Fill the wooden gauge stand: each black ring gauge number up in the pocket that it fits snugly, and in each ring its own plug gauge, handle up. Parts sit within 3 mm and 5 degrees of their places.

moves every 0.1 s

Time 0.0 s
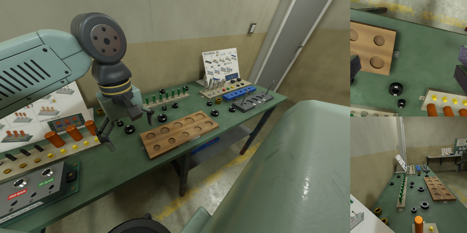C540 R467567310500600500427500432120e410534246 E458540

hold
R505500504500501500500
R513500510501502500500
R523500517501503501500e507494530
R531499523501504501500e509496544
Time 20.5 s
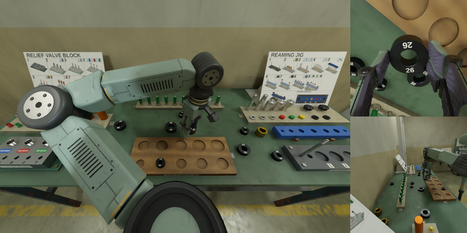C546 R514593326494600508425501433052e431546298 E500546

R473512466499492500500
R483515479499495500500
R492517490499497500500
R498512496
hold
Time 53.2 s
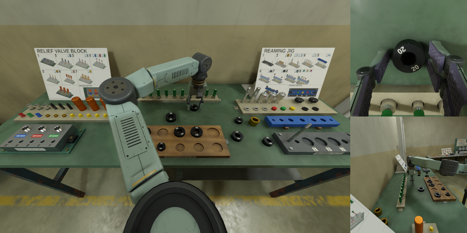C546 R527611381500600500400500499051e457554324 E500546

hold
hold
hold
hold
R501489498
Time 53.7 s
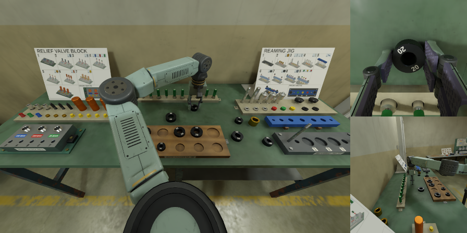C546 R527611381500600500400500499043e457554324 E500546

R502478493500499500500
R505472479500498500500
R509474464500497500500
R512480453500496500500
R514486447500496500500
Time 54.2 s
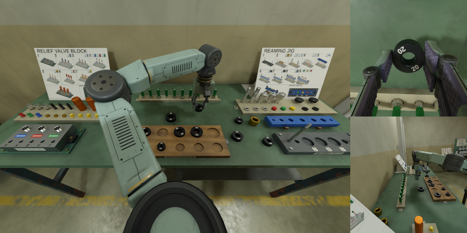C546 R531599366500600501400500494043e454547320 E500546

R514493443499495500500
R515496441499495500500e493500495
R515496441499495500500e496504499
R515496442499496500500e499497498
R515496442499496500500e502492498
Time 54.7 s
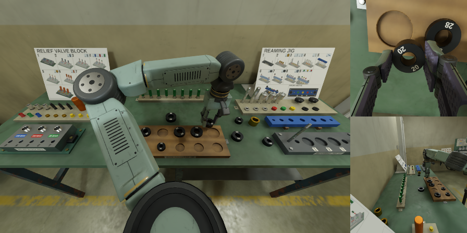C546 R539597336500600501401500486043e451544316 E500546

R515497442499496500500e506502505
R514500449499496499500e508506508
R512505456498497499500
R507511471499498500500
R504515484499498500500
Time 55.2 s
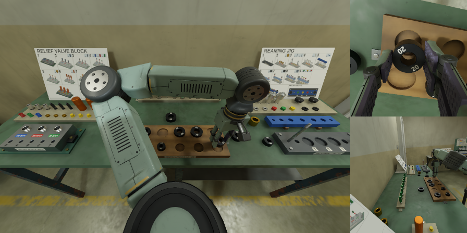C546 R544599315500600501402500481043e454543319 E500546

R502511495
hold
R500500500
hold
R500501500
R500505500
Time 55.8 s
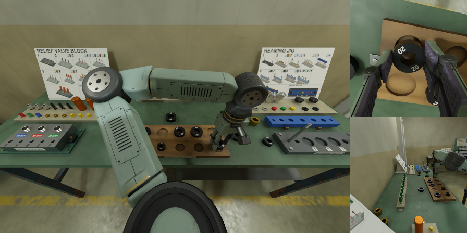C546 R545601314500600500402500480043e454544319 E500546

R500510500
R500510501500501500500
R500507500500503500500
R500504500500509500500
R500504500500514500500
